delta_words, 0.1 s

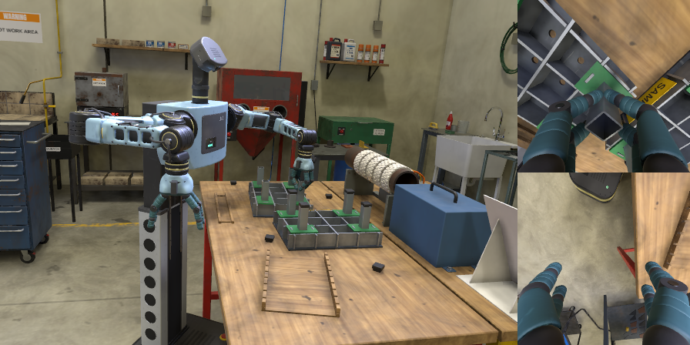R -195 406 998, 0 100 0, 100 0 5, 112, tips 19 -64 131, 19 64 131, -19 64 131, -19 -64 131. L 213 496 1689, -3 100 -1, 75 2 -66, 0, tips 20 7 129, 19 -8 130, -19 -9 130, -19 10 130. Base. Camera 619, 1 25 97, 100 -6 0

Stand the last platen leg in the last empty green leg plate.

R right 0t500500500i500501500m500500500r500500500 L down 7 tipaway 0t498479488i501536472m501537471r501463471 B500500500
